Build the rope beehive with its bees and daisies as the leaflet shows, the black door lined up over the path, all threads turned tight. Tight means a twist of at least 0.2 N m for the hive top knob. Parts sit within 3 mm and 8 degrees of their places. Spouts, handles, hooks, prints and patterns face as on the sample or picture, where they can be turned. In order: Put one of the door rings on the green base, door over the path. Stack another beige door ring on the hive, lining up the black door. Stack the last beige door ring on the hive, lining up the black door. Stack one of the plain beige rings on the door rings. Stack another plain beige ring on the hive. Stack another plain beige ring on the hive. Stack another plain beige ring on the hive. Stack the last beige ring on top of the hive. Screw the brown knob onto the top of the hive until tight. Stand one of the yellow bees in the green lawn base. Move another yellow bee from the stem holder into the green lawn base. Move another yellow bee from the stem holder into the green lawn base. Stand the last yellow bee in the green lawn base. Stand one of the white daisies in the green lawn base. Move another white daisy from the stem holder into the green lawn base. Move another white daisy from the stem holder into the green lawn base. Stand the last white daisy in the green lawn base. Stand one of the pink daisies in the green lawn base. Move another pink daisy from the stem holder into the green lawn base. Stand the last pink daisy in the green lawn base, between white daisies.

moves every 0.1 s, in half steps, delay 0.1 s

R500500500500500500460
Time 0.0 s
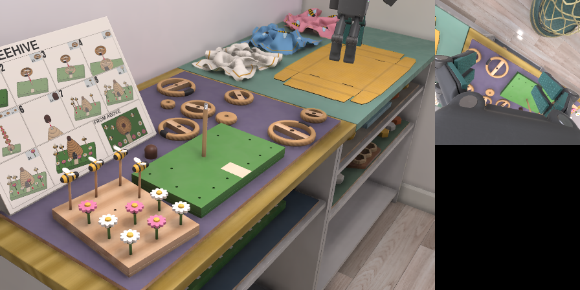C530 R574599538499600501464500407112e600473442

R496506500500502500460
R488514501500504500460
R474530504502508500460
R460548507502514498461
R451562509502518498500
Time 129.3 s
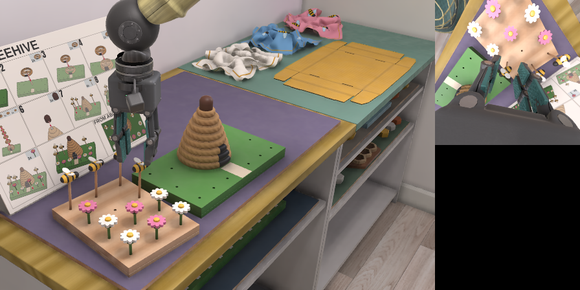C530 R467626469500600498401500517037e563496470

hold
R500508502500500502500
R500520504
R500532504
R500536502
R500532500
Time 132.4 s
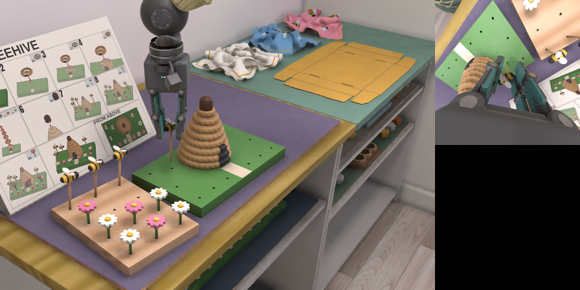C530 R481627495504600501400504508025e571494486

hold
hold
R500506498
R502510498502498498500
R502514498
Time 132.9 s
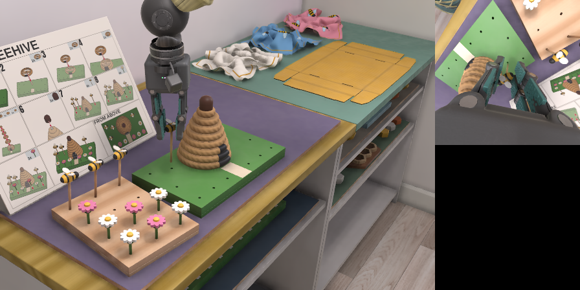C530 R481628495505600501400505507025e570494486

R500516498
R500516498
R500516500e495506508
hold
hold
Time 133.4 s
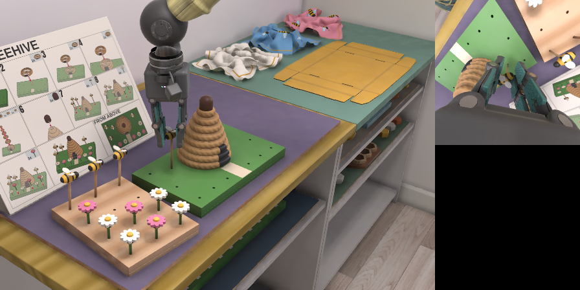C530 R481632495505600502400505507025e568496486

hold
R500510498
R500518498
R500522500
R500522500
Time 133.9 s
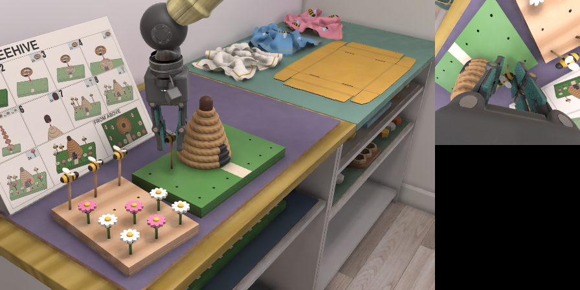C530 R481634495506600502400505507025e567497486

R500516500
hold
hold
R500502498498500500512
hold
R500500498
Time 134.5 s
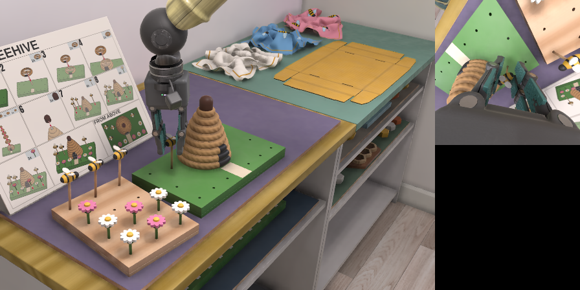C530 R481636495506600501400505507031e566498487

hold
hold
hold
hold
hold
R500488500
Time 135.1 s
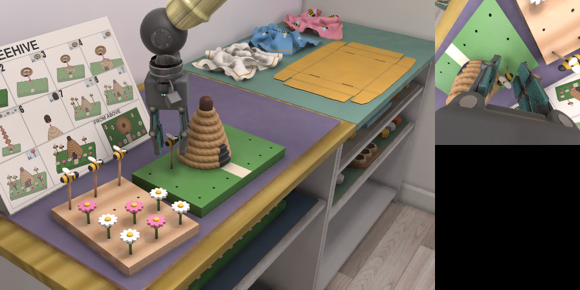C530 R481636495505600501400505507037e566498487

R498472498
R489452489500502502500
R474442476
R451452459500502502500e492500478
R432470443498504502500
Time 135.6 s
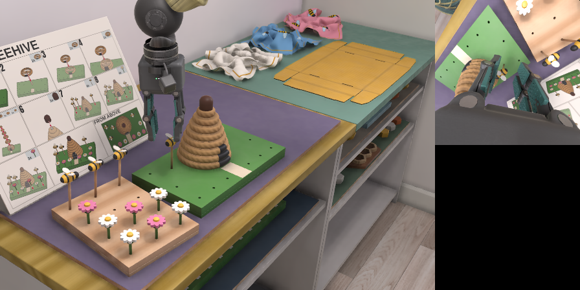C530 R475624490504600501400504508037e568495483

R423482435496504502500
R421488433498504502500
R421490433498504502500
R423494435496504504500e454536469
R421498435496504504500e456540471
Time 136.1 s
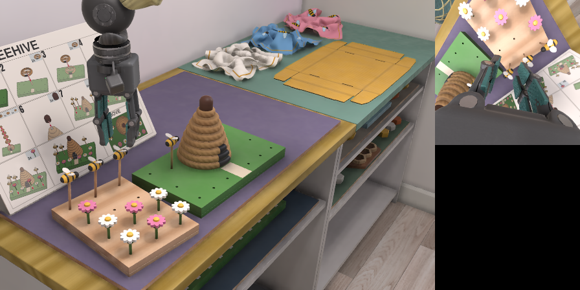C530 R453621472502600498401503512037e556503473

R423502437498504504500e454544467
R430512439498504504500
R438520446498504504500
R462524469
R485524487
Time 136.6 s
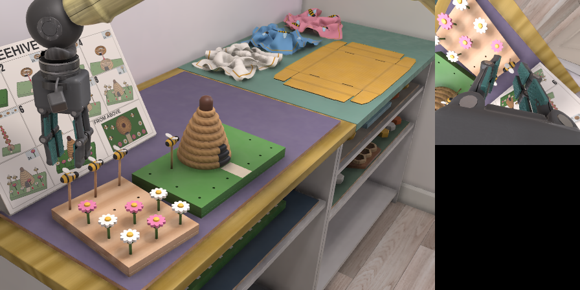C530 R436624458500600497401501516037e545515464

R498514498498500502500
hold
hold
hold
R500508500
R502518500500502502500
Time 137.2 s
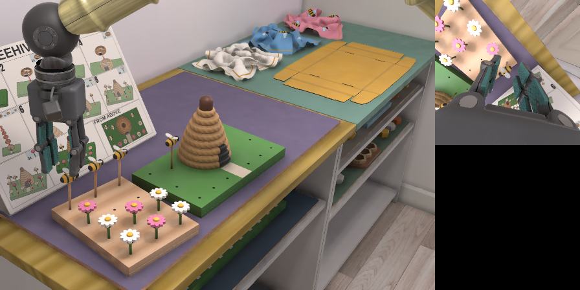C530 R436627458499600496401500515037e544516465

R502528498
R502530498502500502500
R502528498
R500522500
R500512500
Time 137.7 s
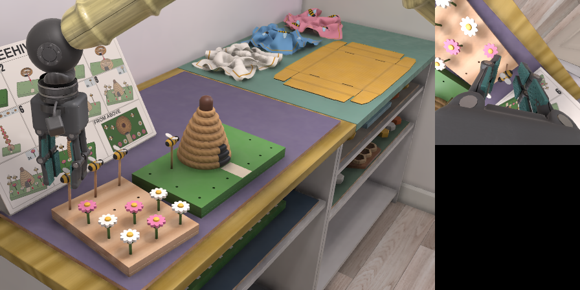C530 R436634458498600497401499516037e542518464

hold
hold
R500498500500500500477
hold
hold
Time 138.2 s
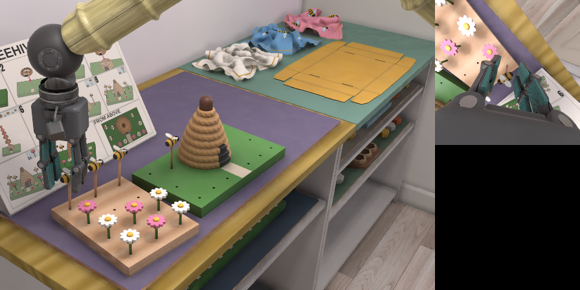C530 R436634458498600497401499516027e542518464

hold
hold
hold
R500486500
R500468500
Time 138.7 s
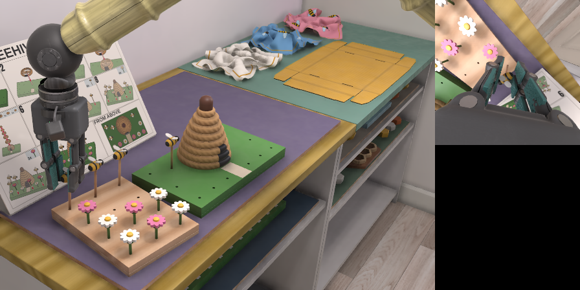C530 R436634458499600497401499516025e542518464

R502440502e518474505
R508420503502498500500e528464506
R523406508502496498500
R539406515502496496500
R560420526
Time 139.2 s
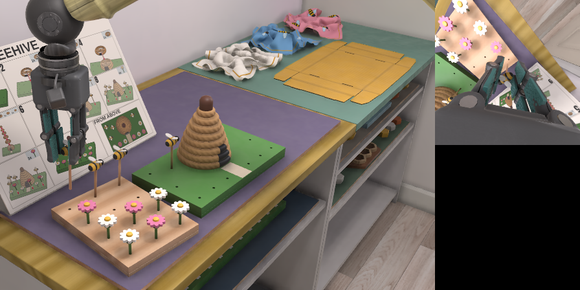C530 R439615459499600498401499514025e551507465

R580440532502498496500
R593466540502496496500
R597486541502496496500e568444529
R599506543502496496500e562454532
R599522541502496496500e556462528
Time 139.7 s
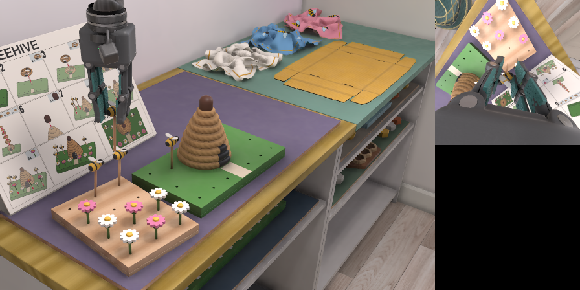C530 R462604469501600500401501511025e570490471

R591542538502498496500
R580558532502498496500
R558576524502496496500
R535580516
R517564507502498498500
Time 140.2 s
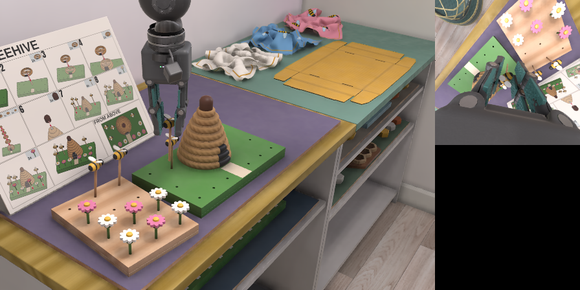C530 R484621477504600501400504508025e575488475

R506542502e480516503
R502518500
hold
hold
R500500498
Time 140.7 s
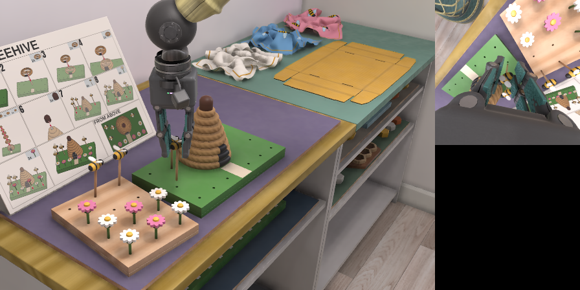C530 R484627478504600502400504508025e572490476

hold
R500504500498500498500
R500510500
R498514500498500498500
R500516500
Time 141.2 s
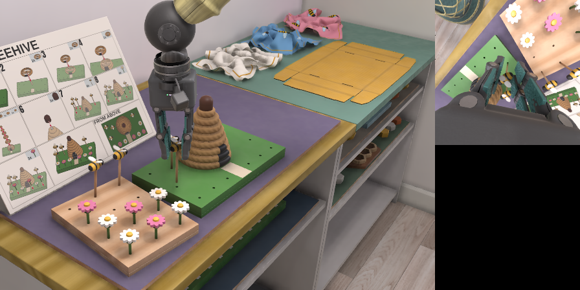C530 R484629478505600500400505508025e571491477

R500516500
R500514500
R500508500
hold
hold
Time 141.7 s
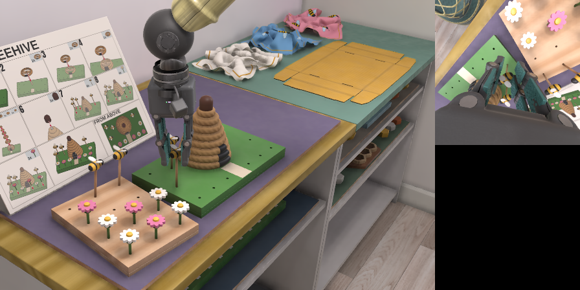C530 R484632478505600500400505508025e569493477

R500510498
R500518498
R500522500
R500522500
R500514500
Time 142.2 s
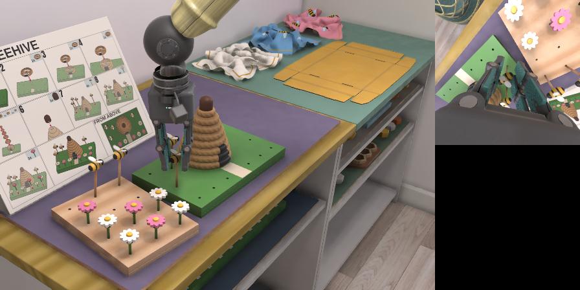C530 R484635478506600500400506508025e567494477

hold
hold
R500506500500500500512
R500502500
hold
R500496498
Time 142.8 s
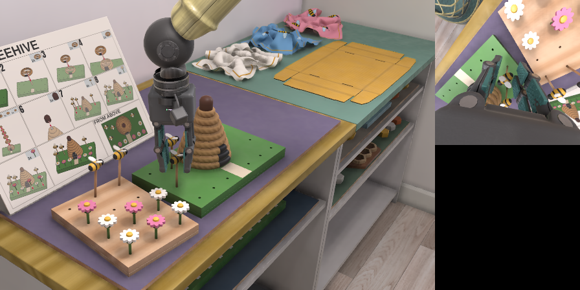C530 R484636478506600500400506508037e567494477

hold
hold
hold
hold
R500484500
R496468498500504500500
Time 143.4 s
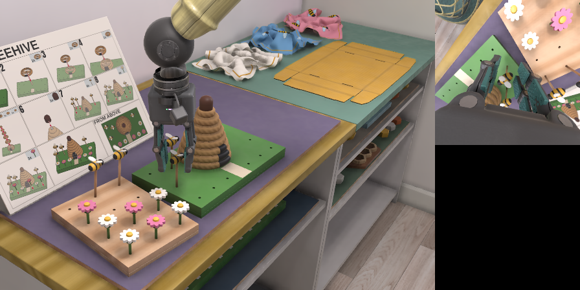C530 R484635478506600500400505508037e568493476

R478448496498520502500e514486493
R455440491498540502500e503492482
R425450485498558502500
R402470481496568502500
R390486480496572502500
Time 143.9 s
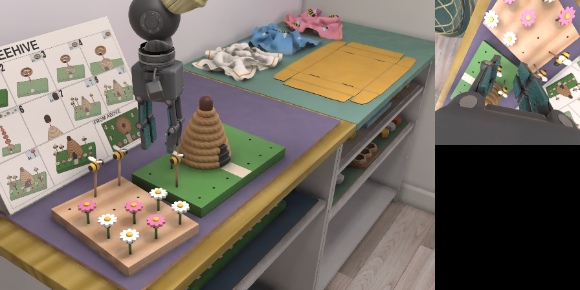C530 R472622475503600497409504541037e565494469

R388496482496572504500
R396506481498568504500e441556452
R411518482500562504500e445556460
R443528490500544504500e462540471
R476528498500524504500
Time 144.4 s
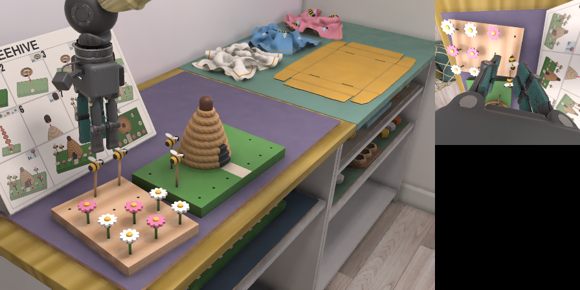C530 R445623471498600494449504586037e550508457

R496516500500510504500
R500506502
hold
hold
R500508500
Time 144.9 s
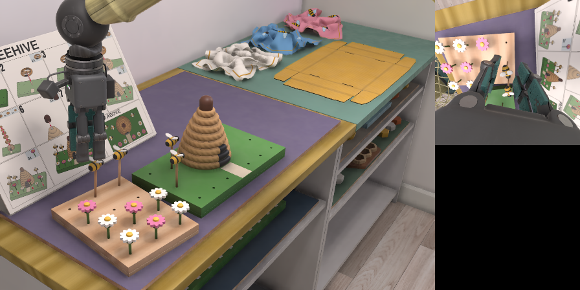C530 R444626471496600495455503589037e549509456

R500516500502500502500
R500528500
R502534500502498502500
R502532500
R500522500
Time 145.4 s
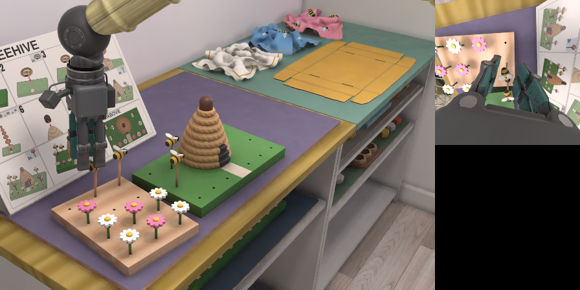C530 R444632471495600496454501589037e547512456

hold
R500502498
R500500500500500500477
R500500500
hold
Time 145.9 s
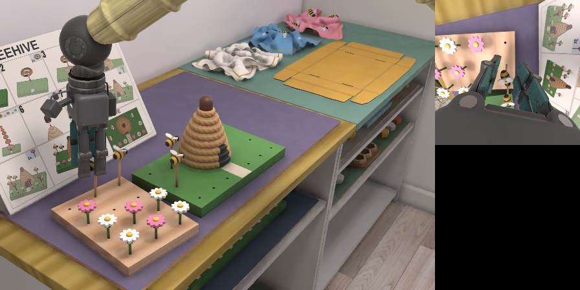C530 R443635471495600496454501589027e546512456

hold
hold
hold
R502486498498502500500
R502470498
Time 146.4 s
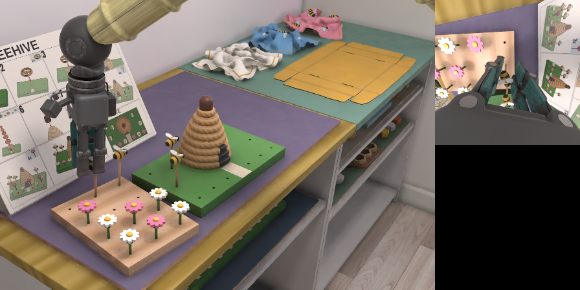C530 R443634471495600496454501589025e547512455

R502444500500502500500
R504422504500502498500
R509408509502504496500e532466496
R517408517502506496500e536462497
R534416530502506496500e542456501
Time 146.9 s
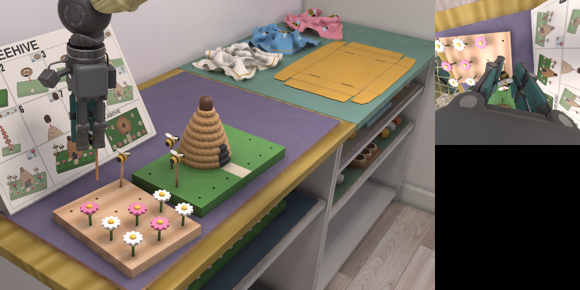C530 R445616472496600497457501590025e554503454

R549432545504504496500e547454509
R562468558504504496500
R569506563502506496500
R562544556502506496500
R549568545504506496500
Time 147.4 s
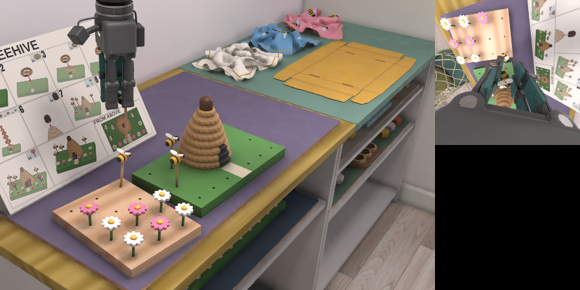C530 R462609487499600499462501593025e564494458

R532580530
R517580515504504498500e474524508
R508562505
R502538500
R500516498500500500500
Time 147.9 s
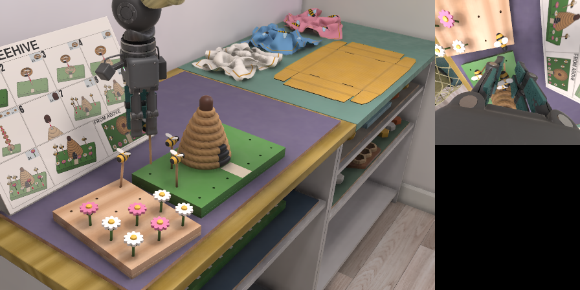C530 R466626491501600501465499594025e559499460

R500504500
hold
hold
R500502498506506502500
R498508498512512503500
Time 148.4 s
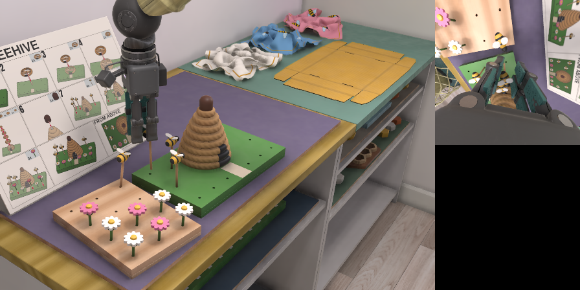C530 R466628492500600503467498594025e558499458

R498512498510510503500
R500514498
R502516502
R500516502
R498510500
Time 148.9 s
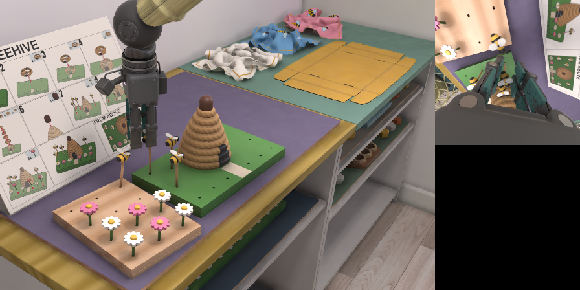C530 R466631492499600507471493595025e556501454

hold
hold
R502510500
R502518498
R500524498
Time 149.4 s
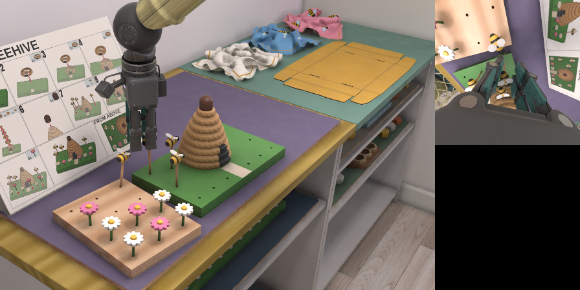C530 R466633491499600507471493595025e556502454

R500524500
R500516500
hold
hold
R502506500498500500512
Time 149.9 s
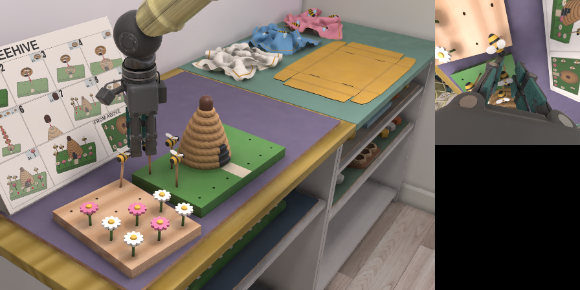C530 R466635491499600507471493595025e554503454

R502502500
R500500498
hold
hold
hold
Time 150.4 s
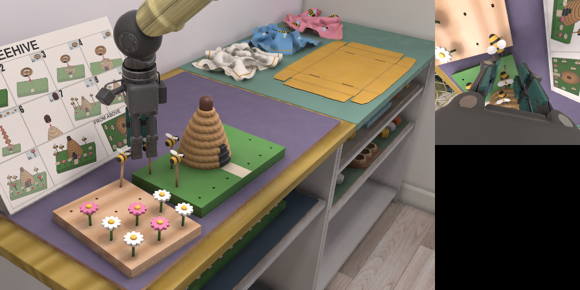C530 R466635491499600506471494595037e555503454

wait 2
R500488500
R500476500
R498456498498498500500
R491442493496494500500e523476514
R470442476492490503500
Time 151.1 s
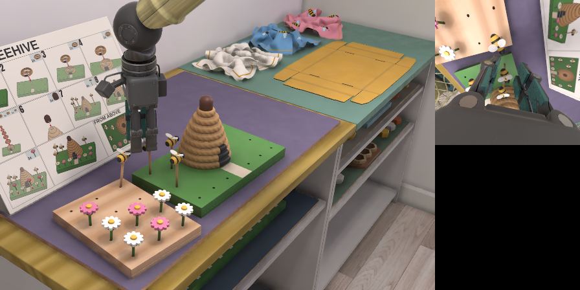C530 R466628491499600506470494595037e558499455

R451456461488488503500
R445488460486488503500
R453516465486490501500
R475526482490492501500
R491524493
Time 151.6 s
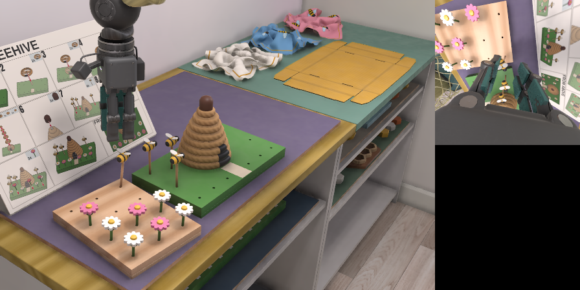C530 R454623482497600495460504592037e555503461

R500512496
hold
hold
hold
hold
R506508496500494504500
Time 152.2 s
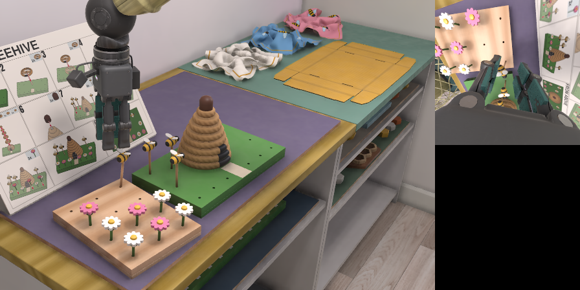C530 R454626482497600494459504591037e554504462

R509516491503488508500
R511524489505488510500
R509530489505490508500
R505532492
R502526498500498502500
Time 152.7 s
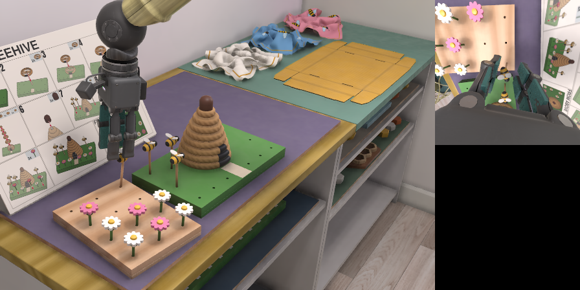C530 R456632480491600496451499587037e555503461

R500514500
R500504500
hold
R500500500500500500477
hold
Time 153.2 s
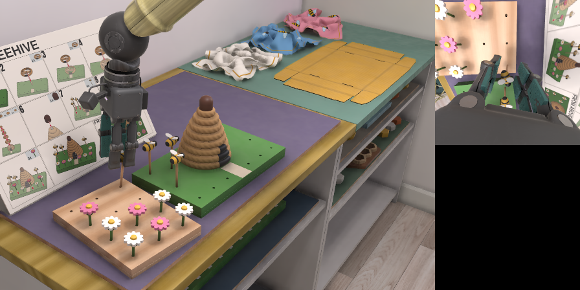C530 R456635480490599496451499587036e554504462

hold
hold
hold
hold
R500484500
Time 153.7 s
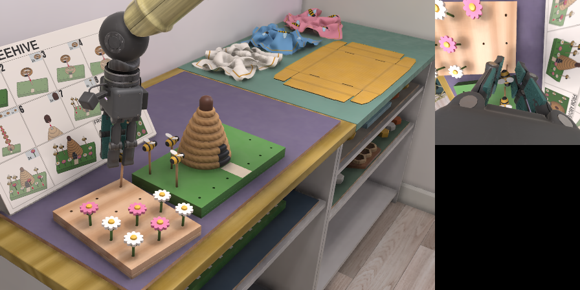C530 R456635480490599496451499587026e554504462

R500466500
R502440498500502498500e524476500
R502418500
R502402506500502498500
R511398513500504496500
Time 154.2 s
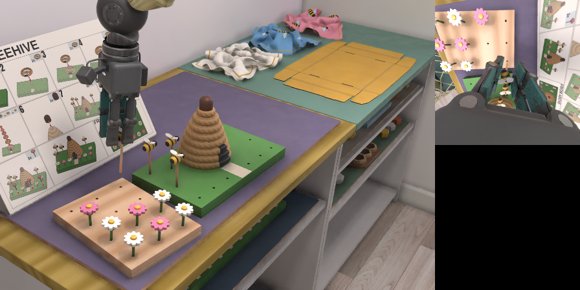C530 R456617480491600496452499588026e561497460

R528410534500504496500
R546430557500504496500
R559458574e549466537
R566482582502504496500e545472543
R568492583e541476541
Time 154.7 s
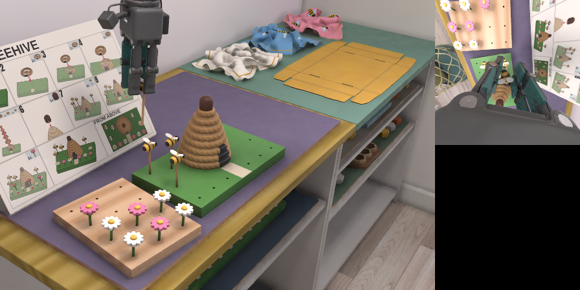C530 R469601495494600496455500589026e574487467

R568492583502504496500e541478539
R570492583e541482539
R570494585500502496500e541482539
R568494585500504496500e539484541
R568496583e539486539
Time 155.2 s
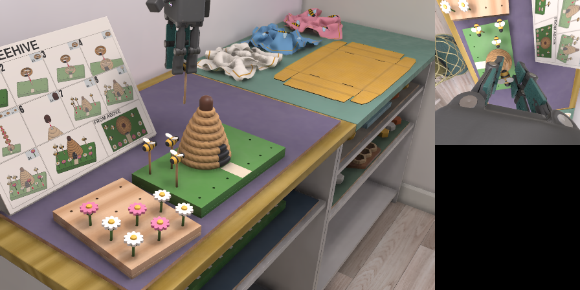C530 R488599518496600496458502591026e586482478

R568506581502502496500e533492538
R563524576502504496500e521500541
R546556557502504496500
R529586536502504496500
R511598515502504496500
